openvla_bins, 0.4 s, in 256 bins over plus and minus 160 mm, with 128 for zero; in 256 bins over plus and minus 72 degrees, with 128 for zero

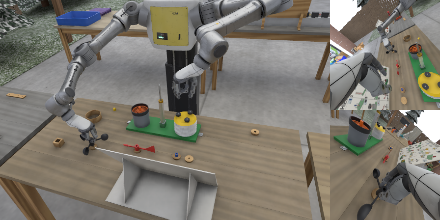R -371 143 1180, 7 80 59, 94 13 -30, 13, tips 16 34 134, 26 63 136, 6 64 135, -11 45 63. L 79 -60 960, 7 80 59, 100 -10 1, 18, tips 15 -27 134, 17 -75 135, 7 -46 80, -11 -44 71. Base. Camera 847, -7 -80 -59

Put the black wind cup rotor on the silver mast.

130 106 116 128 128 128 0 128 128 128 128 128 128 128 128 128 128 128 128 128 128 128 128 128 128 45 128 128 128 128 128 128 128 128 128 128 128 128 128 128 128
